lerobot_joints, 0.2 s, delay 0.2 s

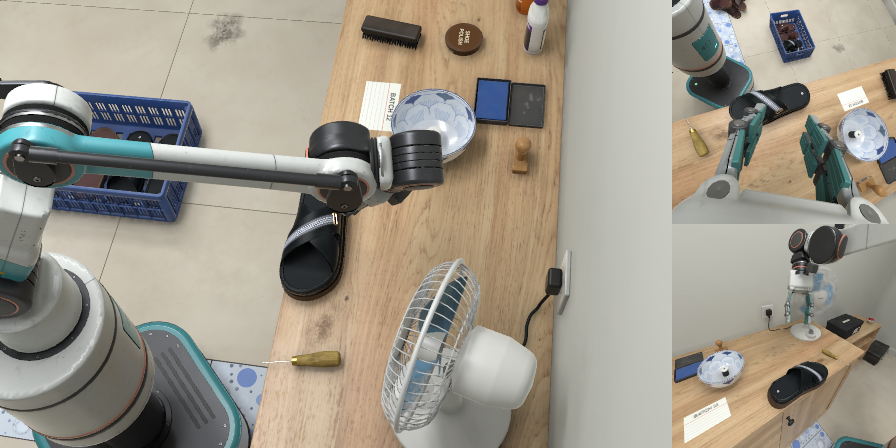R joints 33 32 107 25 111 47, 583 -248 1060, -9 53 -85, 97 23 3, 58. Torso joints 31. Camera 231 -857 2192, 22 44 -87, 81 -58 -8
{"j1.pos": 33.5, "j2.pos": 32.1, "j3.pos": 107.5, "j4.pos": 24.6, "j5.pos": 111.5, "j6.pos": 47.3, "grip.pos": 49, "t1.pos": 30.8}

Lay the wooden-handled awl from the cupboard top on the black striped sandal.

{"j1.pos": 41.0, "j2.pos": 26.9, "j3.pos": 114.5, "j4.pos": 35.3, "j5.pos": 107.1, "j6.pos": 65.1, "grip.pos": 49, "t1.pos": 30.8}
